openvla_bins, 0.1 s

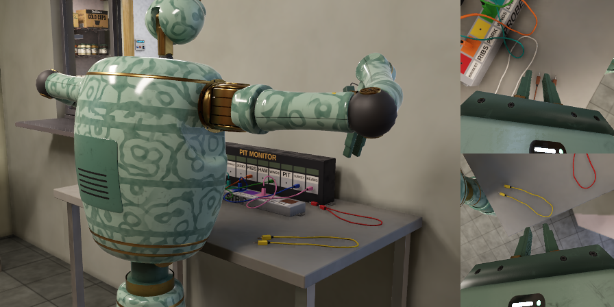R 310 -5 1312, -17 90 41, 83 -9 55, 23. L -266 58 1849, 49 87 3, -44 28 -85, 23. Base. Camera 1311, 0 -98 -18

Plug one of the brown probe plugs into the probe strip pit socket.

128 128 128 128 128 128 53 124 133 130 123 123 129 53 128 128 128
